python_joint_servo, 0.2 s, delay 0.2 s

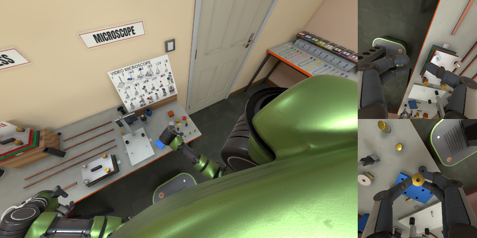R joints -24 -15 117 -33 -78 -125, 400 -144 68, 0 0 -100, -85 52 0, 18, tips 0 -18 145, 12 19 146, -12 16 146. L joints 51 -12 135 24 -90 148, 318 443 188, 0 0 -100, 98 21 0, 30, tips 0 24 130, 12 -23 131, -12 -23 131. Torso joints 688. Base. Camera 91 -33 879, 46 -26 -85, -49 -87 0
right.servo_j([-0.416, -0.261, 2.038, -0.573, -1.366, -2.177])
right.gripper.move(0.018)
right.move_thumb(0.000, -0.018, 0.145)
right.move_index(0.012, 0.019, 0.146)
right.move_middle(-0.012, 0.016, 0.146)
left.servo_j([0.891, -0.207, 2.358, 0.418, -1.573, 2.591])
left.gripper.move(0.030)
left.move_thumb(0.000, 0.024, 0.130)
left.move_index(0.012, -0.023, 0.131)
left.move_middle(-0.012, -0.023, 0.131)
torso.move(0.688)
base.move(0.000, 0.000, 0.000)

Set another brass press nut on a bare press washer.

right.servo_j([-0.661, -0.156, 1.957, -0.646, -1.538, -1.979])
right.gripper.move(0.003)
right.move_thumb(0.000, -0.007, 0.141)
right.move_index(0.012, 0.009, 0.143)
right.move_middle(-0.012, 0.006, 0.143)
left.gripper.move(0.031)
